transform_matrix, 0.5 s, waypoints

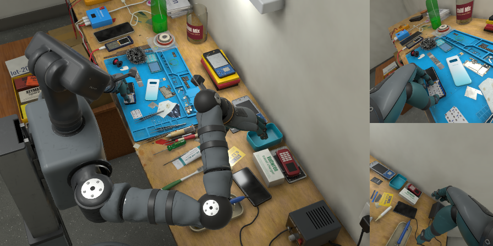R 472 -96 1071, 0 0 -100, 100 0 0, 96, tips 15 -12 123, 21 106 124, 4 106 125, -13 107 122, -28 104 102. L 301 436 792, 30 -9 -95, -25 -97 1, 14, tips 15 -26 124, 15 -67 125, 6 -43 74, -10 -40 66, -21 -39 60. Camera 28 -828 2121, 24 60 -76, 92 -38 -1
right matrix: 0.000 1.000 -0.003 0.472 1.000 0.000 -0.002 -0.096 -0.002 -0.003 -1.000 1.071; gripper: 0.096; thumb: 0.015 -0.012 0.123; index: 0.021 0.106 0.124; middle: 0.004 0.106 0.125; ring: -0.013 0.107 0.122; little: -0.028 0.104 0.102
left matrix: 0.922 -0.249 0.296 0.301 -0.235 -0.968 -0.085 0.436 0.308 0.009 -0.951 0.792; gripper: 0.014; thumb: 0.015 -0.026 0.124; index: 0.015 -0.067 0.125; middle: 0.006 -0.043 0.074; ring: -0.010 -0.040 0.066; little: -0.021 -0.039 0.060

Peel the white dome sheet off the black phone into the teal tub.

right matrix: 0.000 1.000 -0.002 0.472 1.000 0.000 -0.001 -0.097 -0.001 -0.002 -1.000 1.072
left matrix: 0.922 -0.248 0.297 0.301 -0.234 -0.969 -0.083 0.438 0.308 0.007 -0.951 0.783; gripper: 0.015; index: 0.015 -0.068 0.125
